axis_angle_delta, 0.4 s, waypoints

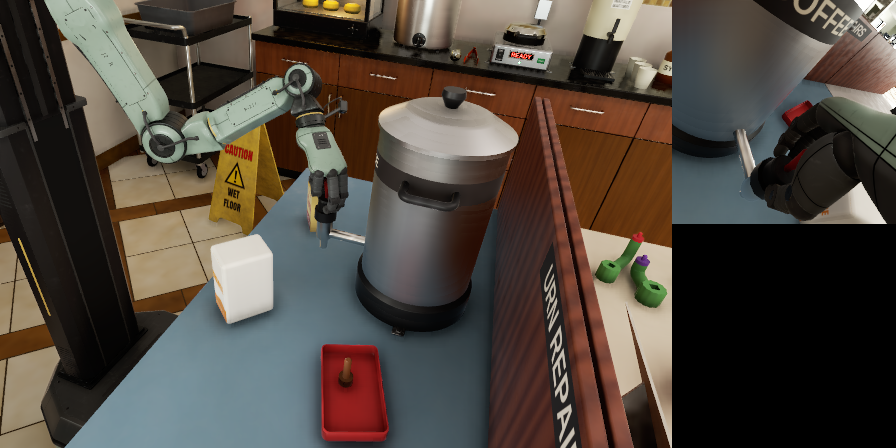R 624 89 195, -1 0 -100, 70 -71 0, 34, tips 19 29 148, 31 82 150, 8 82 150, -13 50 69. Camera 902 -739 726, -24 79 -56, 94 34 7

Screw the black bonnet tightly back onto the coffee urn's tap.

position: -0.1 -0.1 0.0; rotation: 0.01 -0.01 1.00 36.6; gripper: 4.4; thumb: 0.0 -0.4 0.0; index: 0.0 0.4 0.0; middle: 0.0 0.6 0.0; ring: 0.0 -0.2 0.8
